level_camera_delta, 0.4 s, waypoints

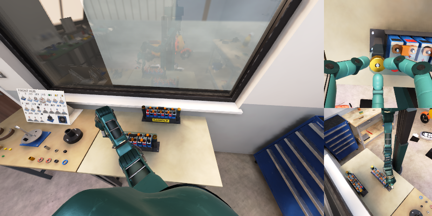R -346 633 388, 0 100 0, 85 0 -52, 26, tips 0 -24 151, 17 10 150, -17 10 150. Base. Head 34 46. Camera 1651, 0 72 70, 100 0 0

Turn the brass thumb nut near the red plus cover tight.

R506435492500500499537t500483502i518511503m482510502 B500500500
